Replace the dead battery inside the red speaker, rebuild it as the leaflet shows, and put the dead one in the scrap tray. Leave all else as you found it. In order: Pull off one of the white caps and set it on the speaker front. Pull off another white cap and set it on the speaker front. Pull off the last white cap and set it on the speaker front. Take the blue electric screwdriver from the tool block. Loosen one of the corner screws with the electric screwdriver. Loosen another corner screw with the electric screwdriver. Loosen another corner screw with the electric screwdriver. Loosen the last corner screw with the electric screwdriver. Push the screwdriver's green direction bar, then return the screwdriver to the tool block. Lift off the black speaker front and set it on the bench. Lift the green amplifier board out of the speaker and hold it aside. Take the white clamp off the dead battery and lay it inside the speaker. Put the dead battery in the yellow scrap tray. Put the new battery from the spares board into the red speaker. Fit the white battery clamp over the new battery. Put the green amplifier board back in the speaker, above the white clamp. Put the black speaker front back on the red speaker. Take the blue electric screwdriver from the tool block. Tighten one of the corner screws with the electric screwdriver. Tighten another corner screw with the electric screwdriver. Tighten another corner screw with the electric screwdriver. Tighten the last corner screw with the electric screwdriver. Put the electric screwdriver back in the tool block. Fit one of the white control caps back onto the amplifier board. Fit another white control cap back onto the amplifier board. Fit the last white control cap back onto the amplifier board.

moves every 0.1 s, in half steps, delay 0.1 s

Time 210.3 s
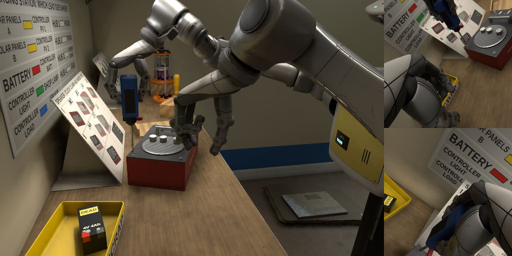C521 R459547422499600498402499478036t514523634i524575635m507575635r488574631e526527503 L504552362500600500585500447033t515474634i526424635m507424635r489456571e568538280

Rt505545482
Rt505545482
Rt505545482m499486495
R500516502t505545482
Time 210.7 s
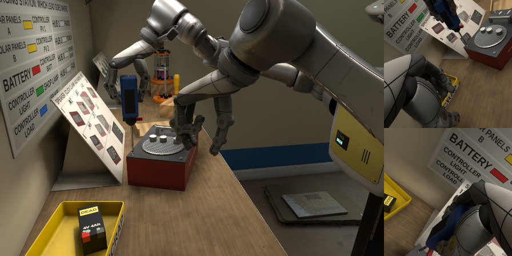C521 R459547422499600498402499478036t514523634i524575635m507575635r488574631e526527503 L504552362500600500585500447033t515474634i526424635m507424635r489456571e568538280

Rt505545482
Rt505545482
R500518504t505545482
Rt505545482
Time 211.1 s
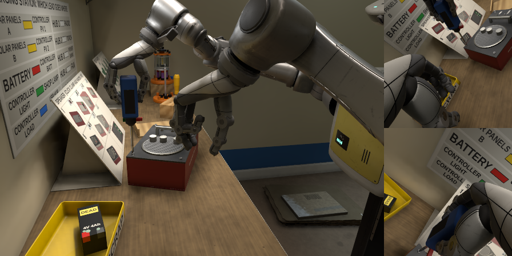C521 R459547422499600498402499478036t514523634i524575635m506575635r488574631e526528502 L504552362500600500585500447033t515474634i526424635m507424635r489456571e568538280

Rt505545482
Rt505545482
Rt505545482
Rt505545482
